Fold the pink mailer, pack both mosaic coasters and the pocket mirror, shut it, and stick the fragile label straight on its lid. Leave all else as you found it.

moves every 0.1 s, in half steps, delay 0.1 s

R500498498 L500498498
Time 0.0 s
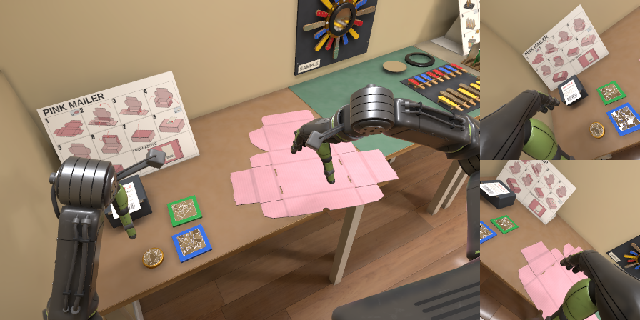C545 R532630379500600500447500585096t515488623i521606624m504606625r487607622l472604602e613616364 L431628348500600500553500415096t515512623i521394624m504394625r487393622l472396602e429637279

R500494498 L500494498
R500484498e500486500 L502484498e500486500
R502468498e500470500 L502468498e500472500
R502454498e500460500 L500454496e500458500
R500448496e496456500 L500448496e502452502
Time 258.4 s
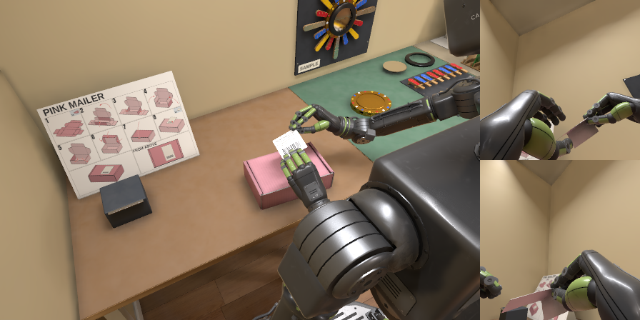C545 R529651437407519469469415543000t515542624i522550626m504547624r487547622l472549610e639625423 L528656408478519596534593489030t515476625i521431625m504431625r487430621l473428609e503671296

R498498498494502503500
hold
hold
L493494515
L489492529502502502500
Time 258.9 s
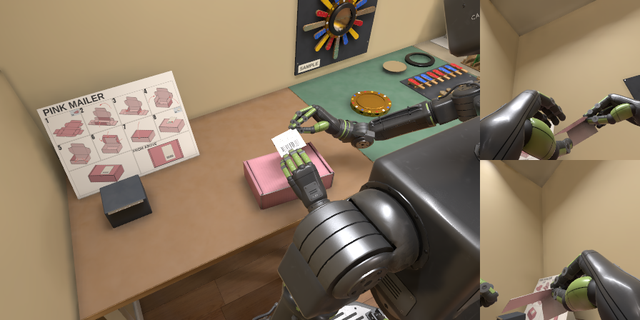C545 R529650437406515470472417548000t515542624i522550626m504547624r487547622l472549610e639627422 L528656408478519596534593489030t515476625i521431625m504431625r487430621l473428609e503671296

L485492537502502504500
L487494535500502504500
L492494519
hold
hold
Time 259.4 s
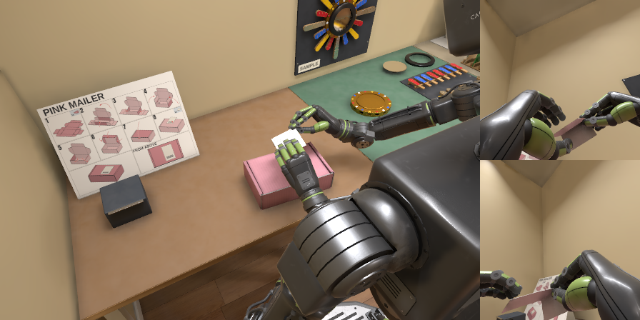C545 R529651437406515470472417548000t515542624i522550626m504547624r487547622l472549610e639627422 L525655416479518596532594489030t515476625i521431625m504431625r487430621l473428609e502671303

L500498498
Lt500493500i500504500m500505500r500504500l500505500
Rt503507498
Lt500493500i500504500m500505500r500504500l500505500
Lt500494500i500504500m500505500r500504500l500505500
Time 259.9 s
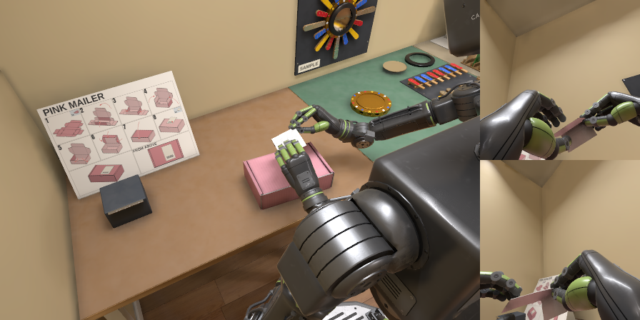C545 R529650437406515470472417548000t515542624i522550626m504547624r487547622l472549610e639627422 L525655416479518596532594489021t515470625i521434625m504435625r487434621l473433609e502671303

Lt500495500i500504500m500505500r500504500l500505500
Lt500495500i500504500m500505500r500504500l500505500
Lt500494500i500505500m499505500r500504500l500506500
Lt500494500i500505500m499505500r500504500l500506500
Lt500494500i500505500m500506500r500504500l500506500
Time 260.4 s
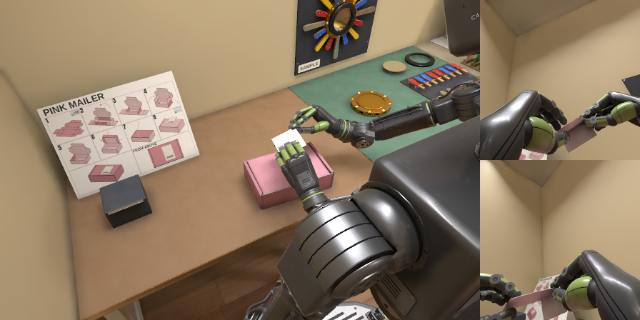C545 R529650437406515470472417548000t515541624i522550626m504547624r487547622l472549610e639627422 L525655416479518596532594489006t515463625i521440625m504442626r487439621l473440609e502671303

Lt500495500i500505500m500506500r500505500l500506500
Li500505500r500505500
Lt500499499i500505500m500500499r500505500
Lt500495498i500501499m500502498r500508500l500504500
Lt501490496i500502498m501504498
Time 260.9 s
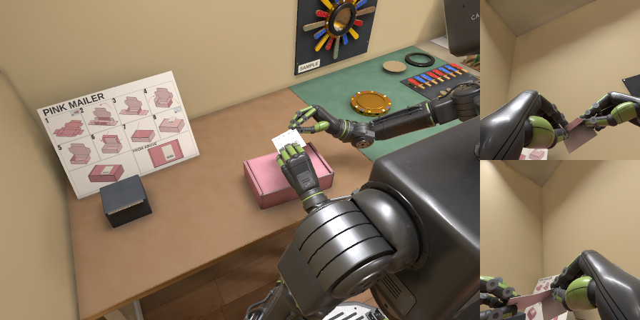C545 R529650437406515470471417548000t515541624i522550626m504547624r487547622l472549610e639627422 L525655416479518596532594489000t515460625i521446626m504446626r487447621l473447610e502671303

Lt501486495i499504498
Rt503505498i499495498m500497498 Li499506498
Rt501502499i499498499m500499499 Lm500505498
Rt500499500i500501500m500501500r500501500l500501500 Lt501489496
Rt500497500i500504501m500504500r500504500l500504500
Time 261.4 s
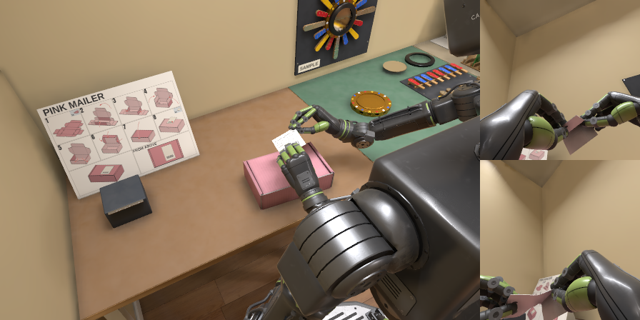C545 R529650437406515470471417548000t515540624i522549625m504547624r487547622l472549610e639627422 L525655416479518596532594489000t515457624i521445625m504447626r487452621l473450610e502671303

Rt501496500i500507501m500505500r500506500l500505500
Rt501484499i502523499m500514500r499518501l499517501
Rt501476499i500530498m500517501r500523501l499518500
Rt501475499i499521498m500516501r500518500l500517500
Rt501480498i499507499m500512501r501510499l501510499
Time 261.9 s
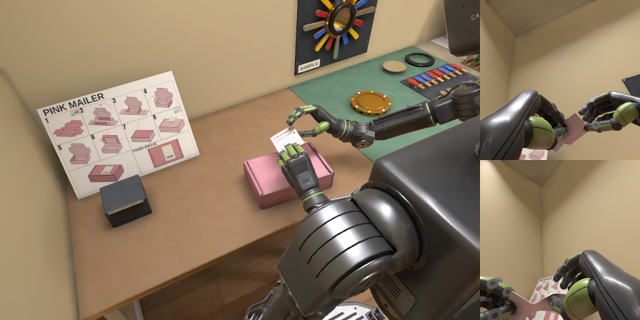C545 R529650437406515470472417548029t514524623i522571625m504564624r487567623l472567610e639627422 L525655416479518596532594489000t515457624i521445626m504446626r487452621l473450610e502671303

Rt502486499i499498501l501506499
hold
Rt503495501 Lm501507496
Rt504499501i500499500
Rt505501501 L500498500
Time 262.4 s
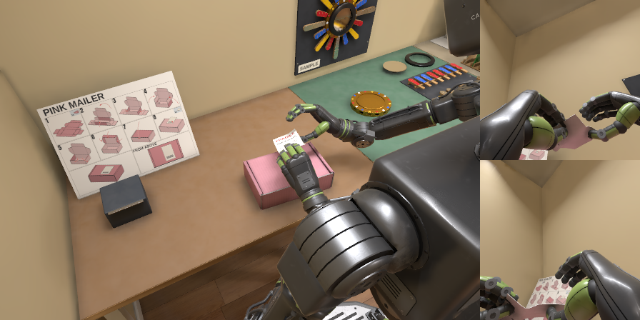C545 R529650438406515470472417547046t513512622i521573625m504572625r488573622l473575609e639627422 L525655416479518596532594489000t514457624i521445626m504445627r487452621l473450610e502671302

Rt505501502
Rt504500502
Rt504500502 Lt502491497m500508497
Rt503500501
R499500494t503500501
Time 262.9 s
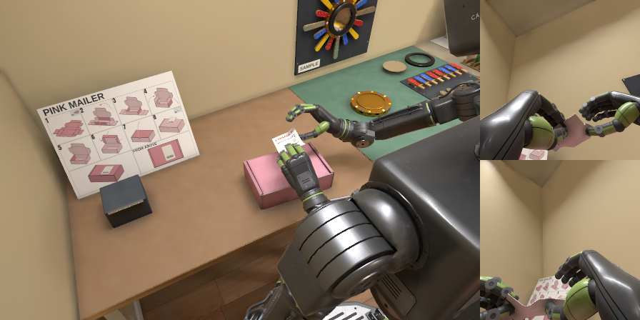C545 R529650438406515470472417547041t516517624i521572625m504572625r488573622l473575609e639627422 L525655416479518596532594489000t515457624i521445626m504446627r487452621l473450610e502671302

R500504500501500494500t502499501
R503506508505500486500t502499501
R505508514506500481500
R505510516506500481500t501499500
R506510518506500481500t498501499 Li500507497m500504497
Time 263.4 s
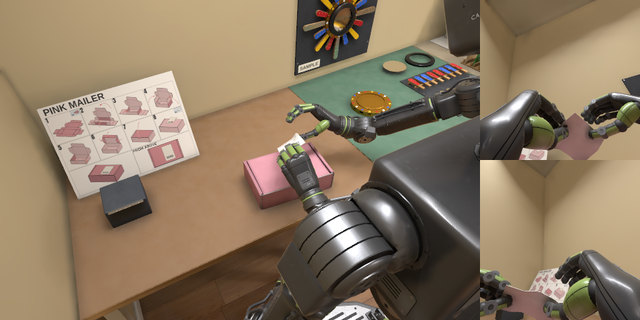C545 R530653440408525470463419545041t520517625i521572625m504572625r488573622l473575609e640624423 L525655416479518596532594489000t515458624i521445625m504448626r487452621l473450610e502671303

R506508520508500481500t495502499
R508512521508500481500t492503499
R508512523508502481500t490503499 Lt498488496i499505498m500502499
R510512525508502481500t488504499
R510510525508502481500t487504499 Lt495485495i500503499
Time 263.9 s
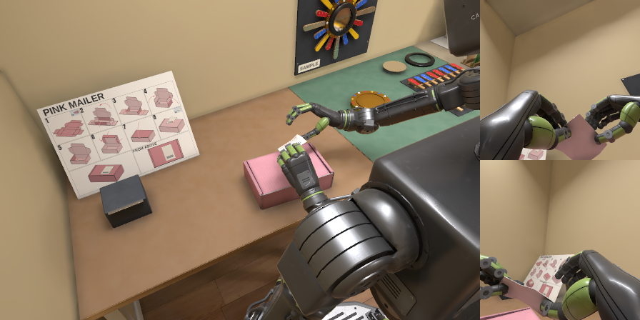C545 R531656443414542472450423541040t521517625i521572625m504572625r488573622l473575609e641619424 L525655417479518596532594489000t518459625i521447625m504449625r487452621l473450610e502671303

Rt497503500 Lt496489495i500505498
Rt501502500
Rt502501500
Lt497489496
R504496500502502498500
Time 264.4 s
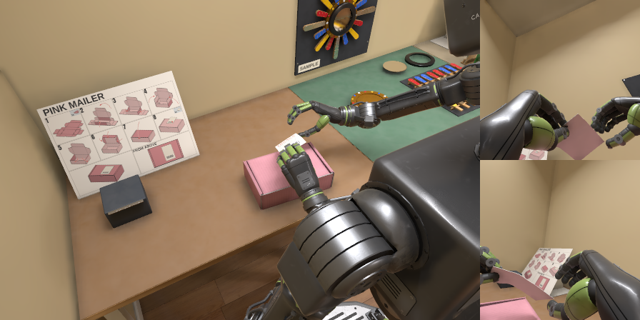C545 R532658446416548473445426539036t514521624i521572625m504572625r488573622l473575609e641616425 L525655416479518596532594489000t516458624i521446625m504448625r487452621l473450610e502671302

R524494502507510491500
R545492504513520485500
R548492502516526476500e576486479
R542492498515526471500 Le492500505
R530492495513518471500 L500498498498500500500t496489496m501503499
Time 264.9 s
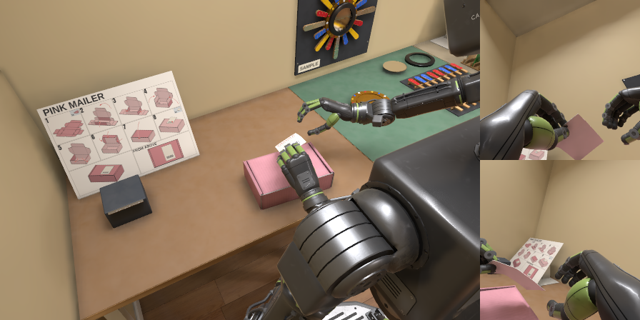C545 R541657448421561491441430541037t514521624i521572625m504572625r488573622l473575609e653614422 L525655416479518596532594489000t516458624i521446625m504448625r487452621l473450610e502671303

R515494493508510477500
R507494493506508481500 L498496500496500500500
R509496493506506481500 L498496500496500502500
R514496495506506481500 L500496498496500502500
R520492498507506471500e505552469 L498496498490500503500
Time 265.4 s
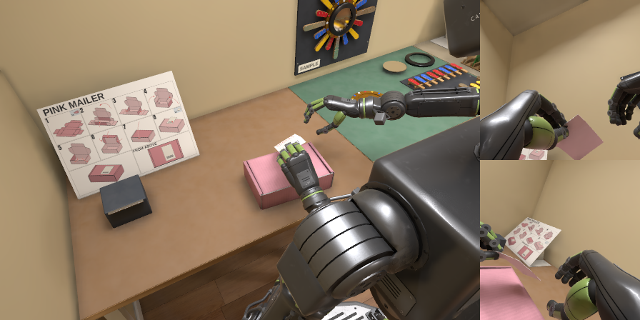C545 R546657447435576502431441542037t515521624i521572625m504572625r488573622l473575609e664623414 L525655417479521596531594487000t516458624i521446625m504448626r487452621l473450610e501671303

R524488498508504457500 L496494500482500506500
R526486498507496445500 L496492502476500506500
R522488496503486442500 L496492502473500508500
R519492492499476444500 L496490504473502508500
R517494490497468448500 L496490504473502508500
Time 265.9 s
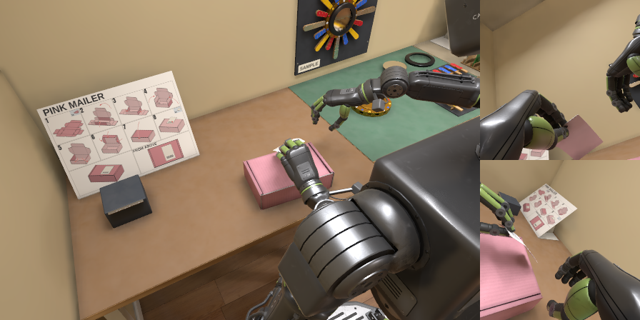C545 R554656446473596504410473536037t515521624i521572625m504573625r488573622l473575609e661624415 L524654417477538590525591468000t515458624i521446625m504447626r487452621l473450610e502671301

R515494491496460452500 L498490504473500508500
R511492491492456459500 L498492502475500510500
R507494491493460468500 L498494502479502508500
R501496490494464474500 L498496500484502505500
R499496492495474484500 L500496498490500503500
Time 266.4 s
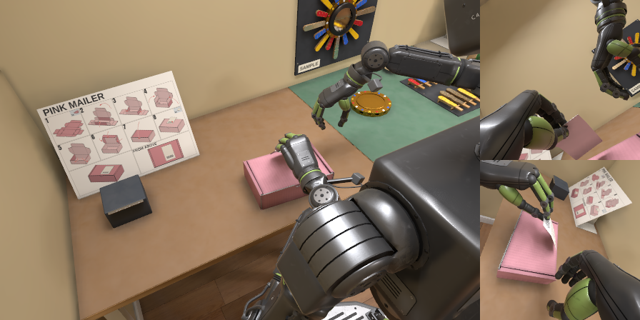C545 R558655444510599496401510501037t515521624i521572625m504573625r488573622l473575609e648615424 L524653419475555580519584448000t515458624i521446625m504447626r487452621l473450610e502671305

hold
R502498496500498498500
R502498498
hold
R492500497 L498506498500506502500
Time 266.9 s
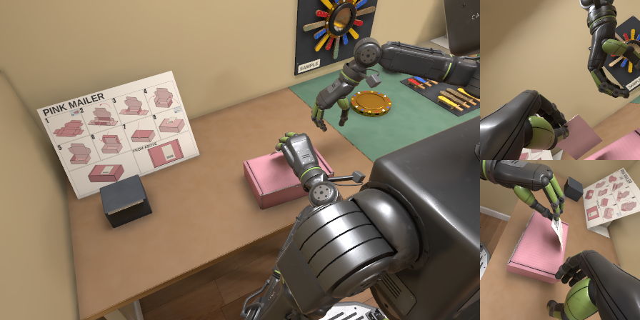C545 R558655443516599496401515493037t515521624i521572625m504573625r488573622l473575609e644614425 L524653419474557578518582446000t515458624i521446625m504447626r487452621l473450610e501671306

R479502492 L494516499499514506500
R460506483 L495526494499514506500
R440508475 L499530488498510502500
R425512471 L505530484
R417514465 L506528479500502500500
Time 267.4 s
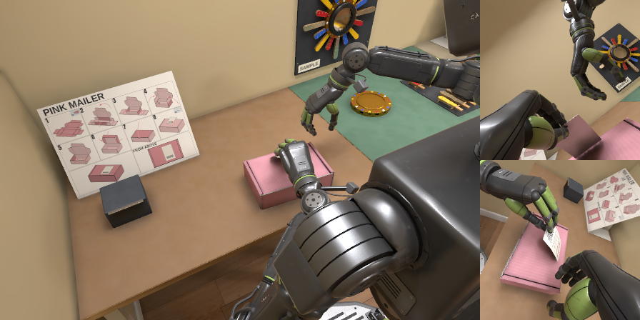C545 R548657440516599495401515493037t515521624i521572625m504573625r488573622l473575609e637615426 L524659418479557579510582443000t515458624i521446625m504447626r487452621l473450610e495668302

R419516467502500500500 L508532477
R425516471 L506534479
R440524475 L506536481
R456536482 L505534486
R475540490 L503522492
